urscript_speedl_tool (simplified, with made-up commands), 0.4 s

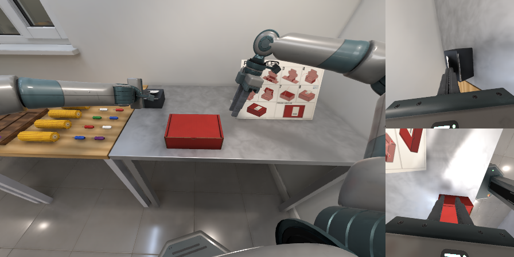R 181 354 472, -21 97 -8, -2 -9 -100, 35. L -248 368 656, 3 46 89, -1 89 -46, 0. Base. Camera 484, 0 70 71, 100 0 0

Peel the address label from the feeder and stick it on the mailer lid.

right: speedl(in_tool([0.000, 0.000, 0.000, 0.00, 0.00, 0.00]), a=5)
right: rq_move(185)
left: speedl(in_tool([0.041, -0.159, -0.062, -0.11, 0.00, 0.00]), a=5)
left: rq_move(254)
set_base([0.000, 0.000, 0.000])
